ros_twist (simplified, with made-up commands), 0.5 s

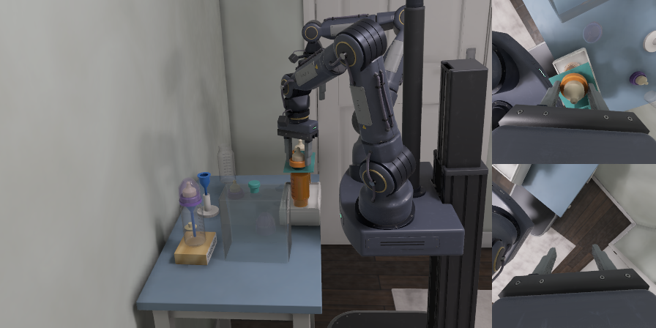R 278 -380 1080, 0 0 -100, 71 -71 0, 70. L 320 32 997, 1 0 -100, 87 -48 1, 52. Base. Camera 249 1444 1571, 15 -91 -38, -99 -13 -7

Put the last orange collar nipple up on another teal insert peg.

right_twist: {linear: {x: 0.000, y: 0.000, z: 0.000}, angular: {x: 0.00, y: 0.00, z: 0.00}}
right_gripper: {position: 0.070}
left_twist: {linear: {x: 0.001, y: 0.000, z: -0.020}, angular: {x: 0.00, y: 0.00, z: 0.00}}
left_gripper: {position: 0.042}
cmd_vel: {linear: {x: 0.000, y: 0.000}, angular: {z: 0.000}}
